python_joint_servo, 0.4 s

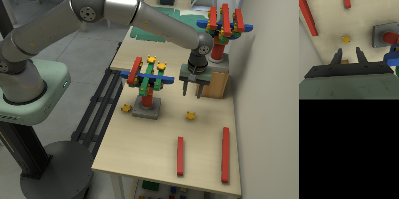R joints -5 52 10 65 -8 63 -72, 688 114 883, -1 0 -100, -100 6 1, 44. Torso joints 485. Base. Camera 658 -592 1524, -14 70 -70, 98 20 1
arm.servo_j([-0.084, 0.915, 0.166, 1.141, -0.140, 1.106, -1.264])
arm.gripper.move(0.044)
torso.move(0.485)
base.move(0.000, 0.000, 0.000)

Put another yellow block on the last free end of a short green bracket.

arm.servo_j([-0.083, 1.034, 0.152, 1.118, -0.154, 0.996, -1.247])
